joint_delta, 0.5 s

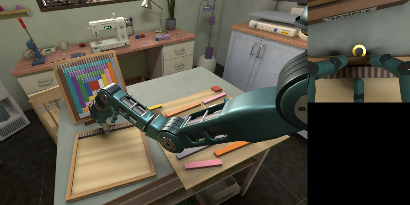R joints -17 40 73 5 -66 159, 665 164 42, 21 -10 -97, -82 -57 -11, 43, tips 0 -30 153, 25 15 152, -26 15 152. Torso joints 591. Base. Camera 73 330 583, 64 -48 -60, -64 -76 -7

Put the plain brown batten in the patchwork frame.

R501500499501502498499t500500500i500500500m500500500 T516 B500500500
